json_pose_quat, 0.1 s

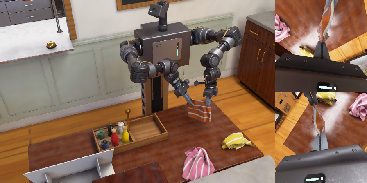R 466 17 172, 49 43 -76, 66 -75 1, 3. L 552 94 199, 0 0 -100, -66 75 0, 3. Base. Camera 1743 -709 1272, -78 24 -57, 32 95 -4
{"right": {"position": [0.466, 0.017, 0.172], "rotation": [0.120, -0.878, -0.332, -0.325], "gripper": 0.003}, "left": {"position": [0.552, 0.094, 0.199], "rotation": [0.000, 0.356, -0.935, 0.001], "gripper": 0.003}, "base": [0.000, 0.000, 0.000]}

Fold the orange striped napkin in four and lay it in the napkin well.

{"right": {"position": [0.472, 0.029, 0.190], "rotation": [0.124, -0.876, -0.352, -0.306]}, "left": {"position": [0.554, 0.109, 0.215], "rotation": [0.000, 0.372, -0.928, 0.001], "gripper": 0.004}}
